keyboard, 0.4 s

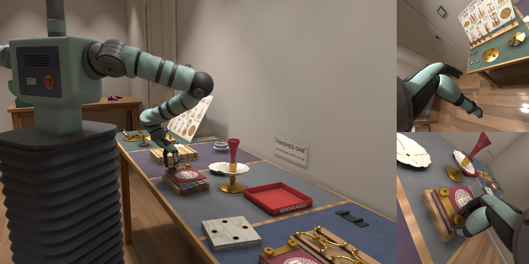R -110 422 1208, 0 100 0, 75 0 -66, 29, tips 13 18 104, 17 60 105, 3 60 105. L -681 183 1727, 0 100 -1, -49 0 -87, 81, tips 13 10 103, 18 -89 104, 3 -90 105. Base. Camera 1289, 0 23 97, 100 0 0

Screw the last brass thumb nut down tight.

R> e1 x23 thumb 0 5 0 index 0 -6 0 middle 0 -5 0
